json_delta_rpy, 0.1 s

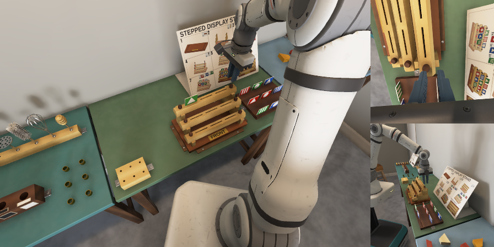R 565 77 183, -1 1 -100, 79 62 0, 16. Camera -7 163 673, 54 10 -83, 18 -98 0

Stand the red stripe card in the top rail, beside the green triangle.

{"arm": {"position": {"x": 14.1, "y": -16.0, "z": -7.4}}}
